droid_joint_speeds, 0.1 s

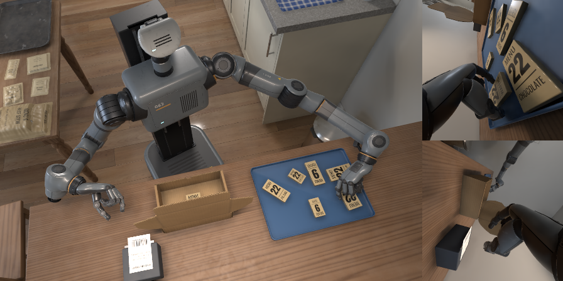R joints -24 23 50 127 -71 78 56, 378 -366 147, 94 3 -34, 2 99 15, 20, tips 17 22 124, 26 71 125, 6 44 75, -13 40 67. L joints 56 56 -45 24 -48 79 38, 707 423 25, 61 -13 -78, 9 99 -9, 42, tips 17 -6 124, 27 -85 125, 6 -44 74, -13 -40 66. Torso joints 497. Base. Camera 786 -188 1147, -43 21 -88, 48 87 -3

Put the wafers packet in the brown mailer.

[0.01, 0.01, -0.02, 0.00, -0.02, -0.01, 0.01, 0.80, 0.000, 0.000, 0.000, 0.000, 0.000, 0.000, 0.000, 0.000, 0.000, 0.000, 0.000, 0.000, 0.04, -0.06, -0.02, -0.10, 0.00, 0.01, -0.04, 0.64, 0.001, -0.051, 0.000, -0.011, 0.038, 0.003, 0.000, 0.001, -0.019, 0.000, 0.007, -0.022, 0.000, 0.000, 0.000, 0.00]
